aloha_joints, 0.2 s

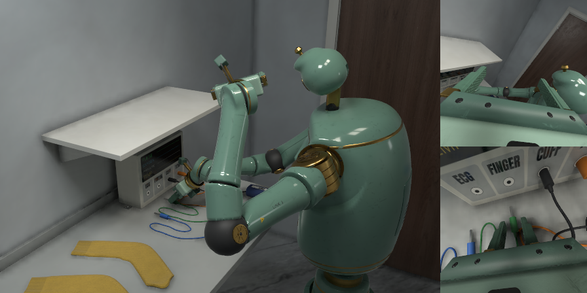R joints 54 6 -55 76 30 -94 -91, 644 -58 26, 66 -11 -74, -16 -99 0, 31. L joints 75 67 -1 133 -72 65 9, 310 170 561, 33 -94 -7, -90 -34 29, 110. Torso joints 286. Base. Camera -86 1271 868, 35 -85 -39, -93 -38 0
[1.304, 1.166, -0.019, 2.322, -1.261, 1.137, 0.159, 1.00, 0.948, 0.099, -0.963, 1.331, 0.525, -1.637, -1.583, 0.29, 0.286, 0.000, 0.000, 0.000]

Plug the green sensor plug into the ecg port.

[1.304, 1.166, -0.018, 2.322, -1.261, 1.137, 0.158, 1.00, 0.949, 0.099, -0.970, 1.313, 0.517, -1.611, -1.587, 0.29, 0.286, 0.000, 0.000, 0.000]
